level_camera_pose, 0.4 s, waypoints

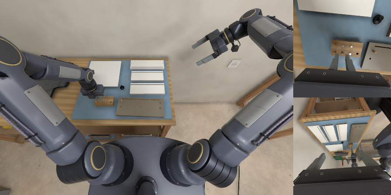R 252 433 500, -71 71 0, 0 0 -100, 110. L -291 661 373, 0 100 0, 100 0 0, 21. Base. Head 0 60. Camera 747, 0 87 50, 100 0 0
R563608375429571500500500400110 L427665343500600500600500500021 B500500500 E500500

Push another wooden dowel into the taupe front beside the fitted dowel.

L428673343500600500600500500021
